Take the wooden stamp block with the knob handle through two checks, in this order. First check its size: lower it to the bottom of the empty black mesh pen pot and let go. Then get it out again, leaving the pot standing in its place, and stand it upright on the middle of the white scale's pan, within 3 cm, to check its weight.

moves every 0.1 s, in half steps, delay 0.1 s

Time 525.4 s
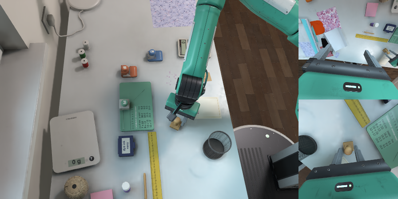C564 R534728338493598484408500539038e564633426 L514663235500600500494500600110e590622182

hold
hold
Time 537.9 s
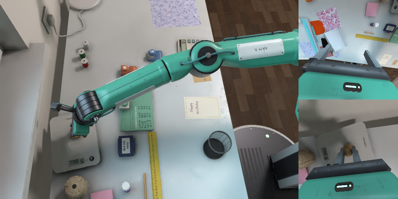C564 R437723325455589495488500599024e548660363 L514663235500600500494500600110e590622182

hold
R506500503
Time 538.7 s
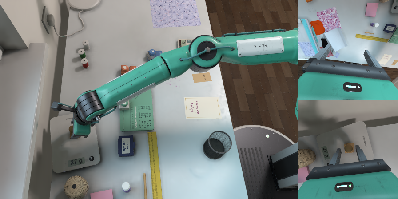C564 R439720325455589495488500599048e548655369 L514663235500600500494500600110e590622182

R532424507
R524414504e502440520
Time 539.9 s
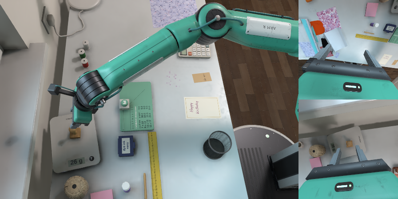C564 R444696326455589495488500599048e549638377 L514663235500600500494500600110e590621182

hold
hold
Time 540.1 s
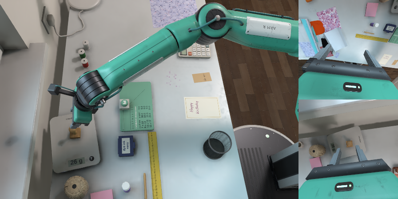C564 R444696326455589495488500599048e549638377 L514663235500600500494500600110e590621182

hold
hold
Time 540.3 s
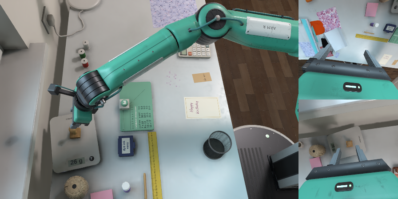C564 R444696326455589495488500599048e549638377 L514663235500600500494500600110e590621182

done
